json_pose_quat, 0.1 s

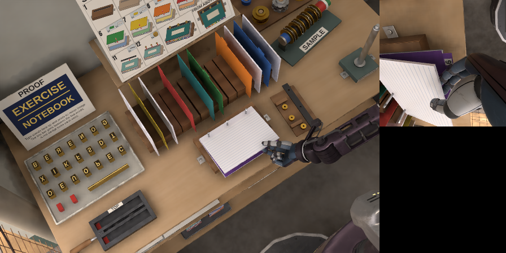R 433 -129 74, 85 51 -10, -13 2 -99, 14, tips 12 26 104, 20 53 105, 5 52 105, -8 34 50, -18 34 46. Base. Camera 140 264 1413, 34 -18 -92, -64 -76 -9
{"arm": {"position": [0.433, -0.129, 0.074], "rotation": [0.598, -0.629, 0.391, -0.305], "gripper": 0.014, "thumb": [0.012, 0.026, 0.104], "index": [0.020, 0.053, 0.105], "middle": [0.005, 0.052, 0.105], "ring": [-0.008, 0.034, 0.050], "little": [-0.018, 0.034, 0.046]}, "base": [0.000, 0.000, 0.000]}

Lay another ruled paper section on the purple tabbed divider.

{"arm": {"position": [0.414, -0.130, 0.073], "gripper": 0.015, "thumb": [0.013, 0.026, 0.104], "index": [0.020, 0.054, 0.105], "ring": [-0.008, 0.034, 0.055], "little": [-0.017, 0.032, 0.049]}}
